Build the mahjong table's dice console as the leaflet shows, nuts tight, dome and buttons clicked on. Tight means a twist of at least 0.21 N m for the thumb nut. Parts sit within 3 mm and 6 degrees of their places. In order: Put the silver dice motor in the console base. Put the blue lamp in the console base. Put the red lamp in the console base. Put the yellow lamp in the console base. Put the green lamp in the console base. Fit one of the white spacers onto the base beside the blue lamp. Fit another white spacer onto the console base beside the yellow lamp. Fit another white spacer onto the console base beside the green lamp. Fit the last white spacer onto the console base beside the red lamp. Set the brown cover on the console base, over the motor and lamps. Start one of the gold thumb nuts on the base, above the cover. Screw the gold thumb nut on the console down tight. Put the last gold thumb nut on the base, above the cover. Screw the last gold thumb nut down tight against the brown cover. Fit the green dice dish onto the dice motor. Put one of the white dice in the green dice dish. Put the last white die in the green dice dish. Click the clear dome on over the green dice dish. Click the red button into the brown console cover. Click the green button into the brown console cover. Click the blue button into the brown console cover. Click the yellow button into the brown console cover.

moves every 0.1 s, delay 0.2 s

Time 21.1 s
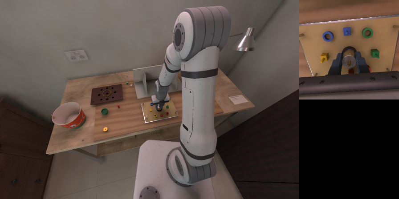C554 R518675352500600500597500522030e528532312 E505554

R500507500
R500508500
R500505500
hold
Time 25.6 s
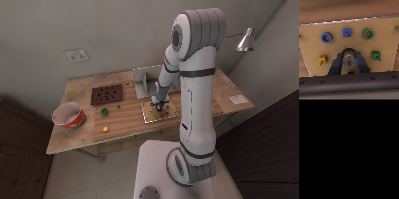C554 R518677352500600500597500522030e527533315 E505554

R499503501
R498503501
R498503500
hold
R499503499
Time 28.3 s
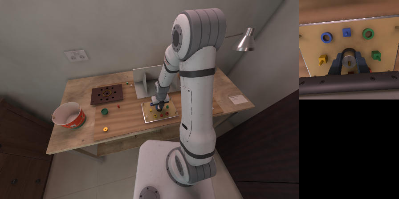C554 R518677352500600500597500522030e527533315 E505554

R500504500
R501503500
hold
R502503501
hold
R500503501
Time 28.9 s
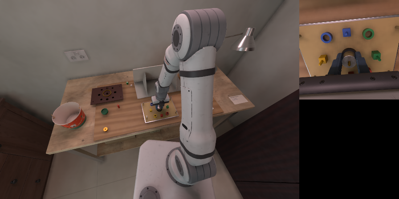C554 R518677352500600500597500522030e527533315 E505554

R499503501
hold
R498503500
R498503499
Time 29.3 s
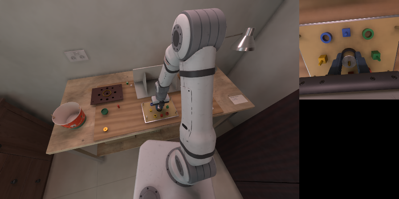C554 R518677353500600500597500522030e527533315 E505554

hold
R500503498
R501503498
hold
R501504499
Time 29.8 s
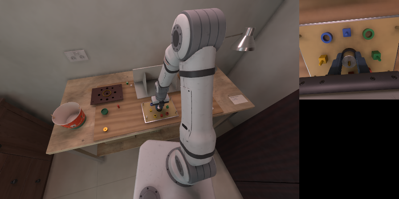C554 R518677352500600500597500522030e527533314 E505554

R500505500
hold
hold
R500498500
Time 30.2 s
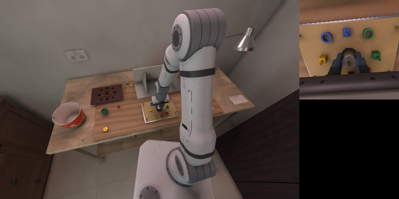C554 R518677352500600500597500522030e527533315 E505554

R500493500
R500492500
hold
hold
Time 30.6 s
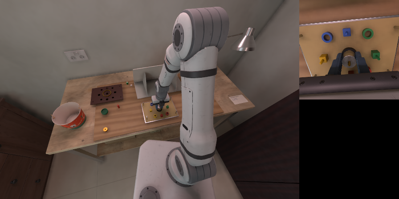C554 R518675352500600500597500522030e527532313 E505554

hold
R496488499
R489476497
R475473492
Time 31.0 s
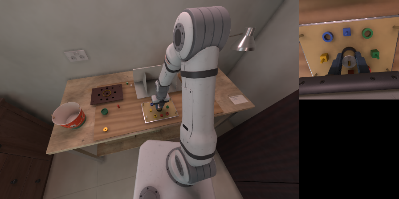C554 R518674352500600500597500522030e528532312 E505554

R462479488
R455489486
R453499485
R453509485
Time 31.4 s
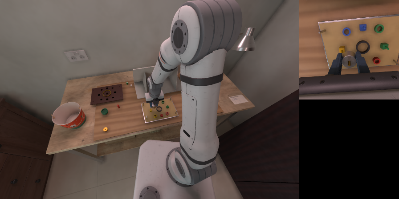C554 R506664349500600500597500522030e525527303 E505554

R454516486
R458523488
R464528490
R476527493
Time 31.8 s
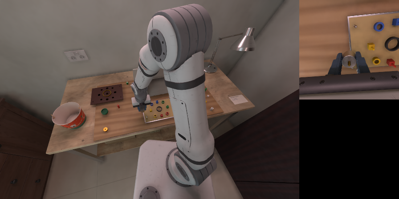C554 R488668343501600500597499522030e514529302 E505554

R489523497
R497516499
R499509500
R500503500
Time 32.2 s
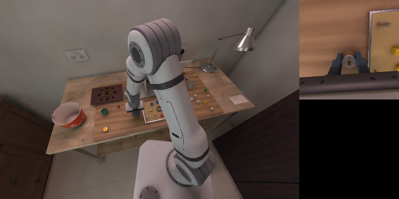C554 R477680340500600500597500522030e503536307 E505554

hold
hold
R500500500
R500500500500500500512
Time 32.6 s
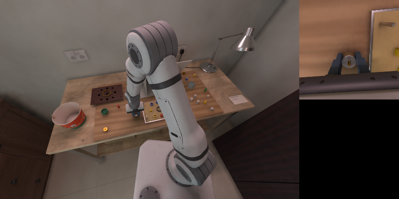C554 R477681340500600500597500522030e501538308 E505554

hold
hold
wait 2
R501496498
R501493497
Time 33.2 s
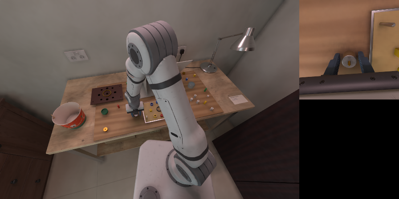C554 R477681340500600500597500522042e501538309 E505554

hold
R500498499
hold
hold
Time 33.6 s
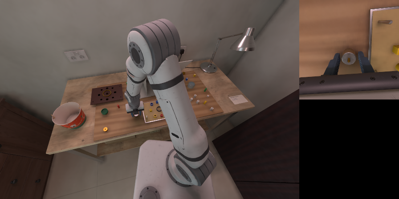C554 R477679339500600500597500522042e502537307 E505554

R500500500500500500460
R500500500500500500460
R500500500500500500460
R500500500500500500460
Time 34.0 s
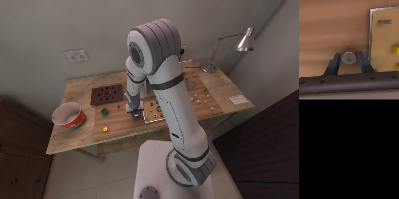C554 R477679339500600500597500522042e502536307 E505554

hold
hold
R501498500
R504487501
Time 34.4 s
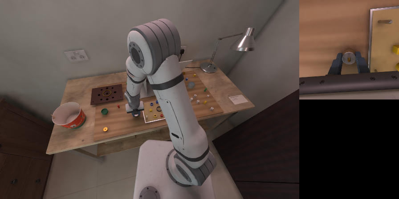C554 R477679339500600500597500522030e502536307 E505554

R510475503
R523469506
R535470509
R542474511
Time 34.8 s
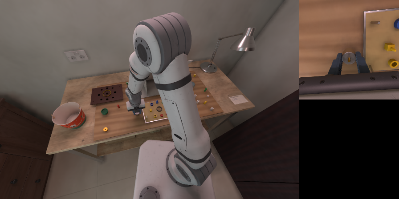C554 R480672340500600500597500522030e506533304 E505554

R545480511
R546492512
R547505514
R544515515
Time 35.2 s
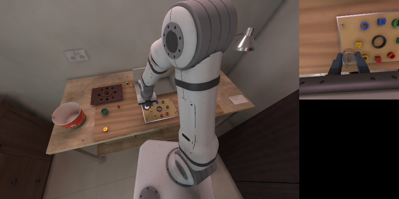C554 R499662345499600500597501522030e520526298 E505554

R538520513
R526518509
R514513505
R506508502
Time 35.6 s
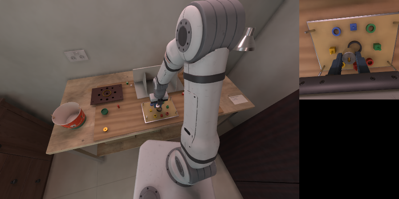C554 R516668350499600499597501522030e527528305 E505554

R502505501
hold
hold
R500500500
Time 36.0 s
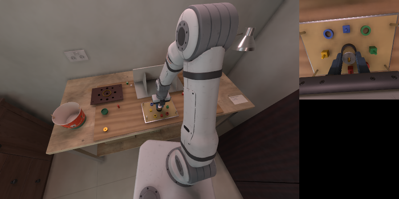C554 R519672351500600500597500522030e528530309 E505554

hold
hold
R500502499
R499504499
R499506500
